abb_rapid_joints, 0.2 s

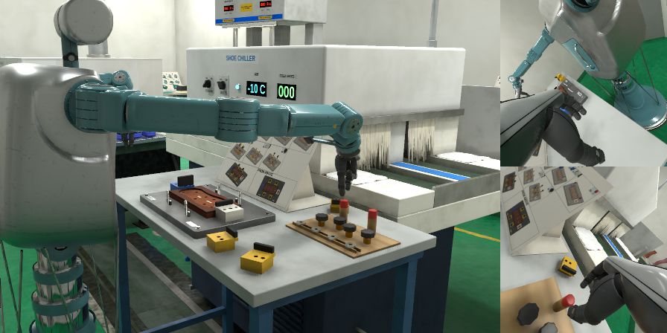R joints 94 49 -89 49 111 -55 -37, 652 -410 103, 0 0 -100, 87 50 0, 23, tips 15 20 125, 16 73 125, 6 44 74. L joints 94 90 -82 122 127 -80 -71, 315 321 153, 0 0 -100, 18 98 0, 68, tips 15 -5 125, 21 -88 125, 4 -88 125. Torso joints 291. Base. Camera -230 -1279 442, 54 81 -23, 83 -55 1
T_ROB_R: MoveAbsJ [94.1,48.5,-89.5,48.8,110.9,-55.1,-36.9], vmax, fine, tool0;
T_ROB_R: g_MoveTo 23.5;
T_ROB_R: Set_thumb [15.1,20.0,124.5];
T_ROB_R: Set_index [15.6,73.5,125.2];
T_ROB_R: Set_middle [6.0,43.5,74.3];
T_ROB_L: MoveAbsJ [93.9,90.4,-82.2,121.8,126.7,-79.9,-71.0], vmax, fine, tool0;
T_ROB_L: g_MoveTo 68.4;
T_ROB_L: Set_thumb [15.1,-4.7,124.5];
T_ROB_L: Set_index [21.3,-88.3,125.3];
T_ROB_L: Set_middle [4.1,-88.0,125.0];
Set_torso [291.1];
Set_base [0.0,0.0,0.0];

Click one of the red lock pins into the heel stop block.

T_ROB_R: MoveAbsJ [93.1,48.2,-89.2,48.3,111.0,-54.4,-37.4], vmax, fine, tool0;
T_ROB_R: Set_thumb [15.2,19.9,124.6];
T_ROB_R: Set_index [15.5,73.6,125.2];
T_ROB_R: Set_middle [6.0,43.5,74.5];
T_ROB_L: g_MoveTo 68.2;
T_ROB_L: Set_thumb [15.2,-4.2,124.5];
T_ROB_L: Set_index [21.3,-88.5,125.3];
T_ROB_L: Set_middle [4.1,-87.9,125.0];
Set_base [0.1,-0.2,0.0];
